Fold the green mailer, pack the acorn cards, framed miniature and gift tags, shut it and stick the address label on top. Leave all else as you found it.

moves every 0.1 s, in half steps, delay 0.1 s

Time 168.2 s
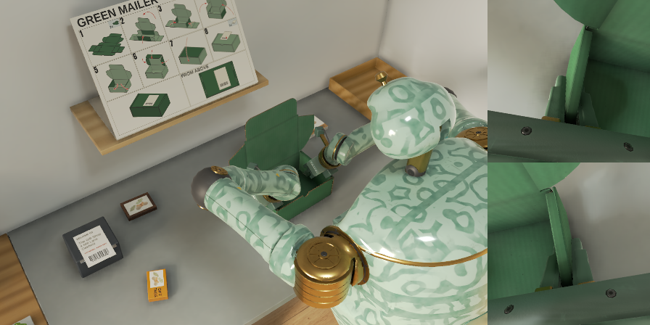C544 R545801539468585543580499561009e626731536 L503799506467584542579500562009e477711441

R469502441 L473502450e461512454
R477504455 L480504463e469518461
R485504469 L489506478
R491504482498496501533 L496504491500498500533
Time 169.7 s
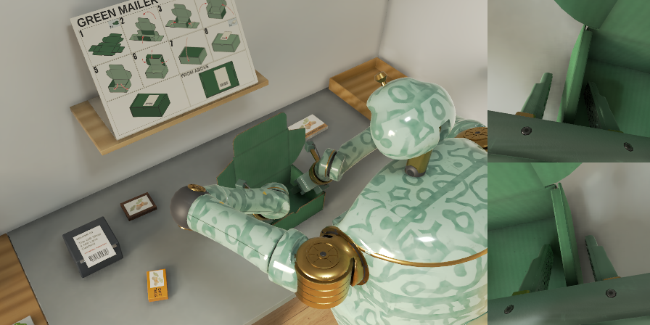C544 R539802527467585541578500562042e619734535 L497800495467584542578500562042e470714433

R503496500501500502508 L502498499499500498508
R504480502499504498500 L504482499496504498500
R508460504494506495500 L506462498494506495500
R510436497485504489500 L508438491485504489500
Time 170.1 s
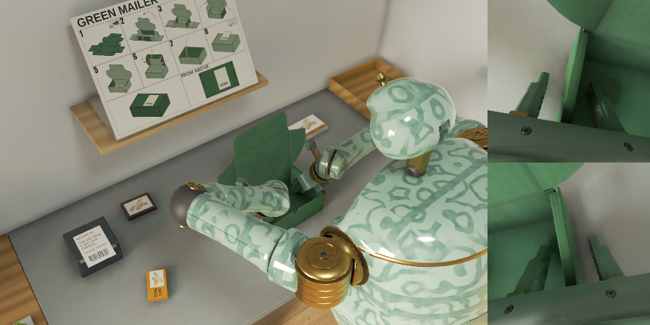C544 R540798527470586540580500560050e619732536 L498796495469586541580500561050e469710432

R515420487478502484500 L513420483477502482500
R519414479475500479500 L513414478472500478500
R525420484472500478500 L513418471470500480500
R540442510479500485500 L514430455474500482500
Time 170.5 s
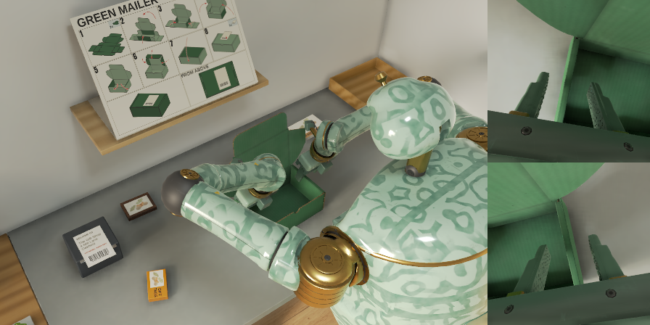C544 R544780525483596522580501559050e620719539 L501777489484596522580500560050e468695428

R552466544488500494500 L516444437478500484500
R560496568494500502500 L514482421479500485500
R561518579496500505500 L512520415481500487500
R561530587494500499500 L508540420478500487500
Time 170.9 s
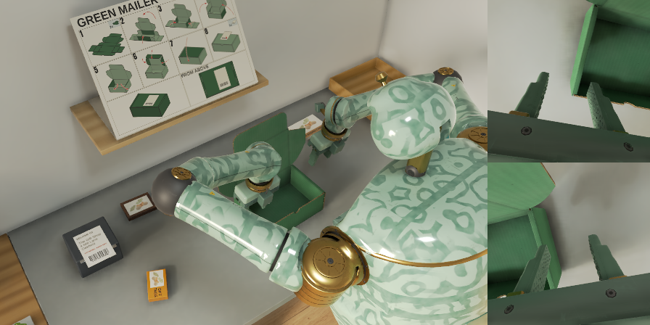C544 R557780539483597517580504559050e636718539 L504776473494599509580500559050e464691420

R559530588492500493500 L506538431479500485500
R552528588488500487500 L504524458486500491500
R542528588484500482500 L503510483
R530526585480500480500
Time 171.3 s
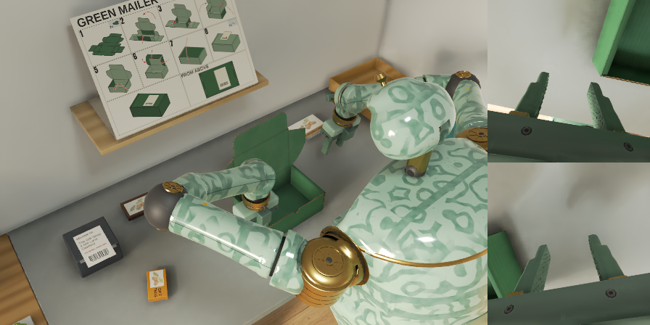C544 R567786556491599509581502559050e642719538 L505780466500600501580500559050e462694417

R519522570481500481500
R510510540
R504502512499500496500
hold
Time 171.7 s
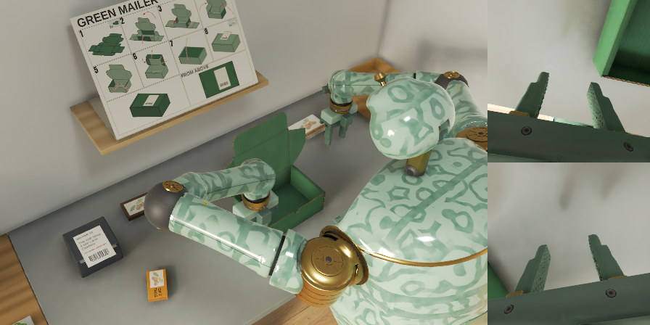C544 R570789565500600500581500559050e635720539 L504780466499600500580500559050e462694417

hold
hold
hold
B501500501
B504499503
